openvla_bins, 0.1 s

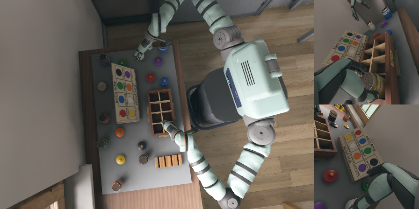R -62 -262 985, 0 14 99, -81 57 -8, 81, tips 13 -10 103, 18 89 104, 3 90 105. L 62 118 1006, 0 14 99, 76 65 -10, 43, tips 13 -10 104, 18 -65 105, 4 -65 105. Base. Camera 1105, 0 -14 -99

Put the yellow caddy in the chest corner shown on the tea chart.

128 128 128 128 128 128 255 128 128 128 128 128 128 128 128 128 129 128 130 128 128 128 88 128 128 128 128 128 128 128 128 128 128 128 128
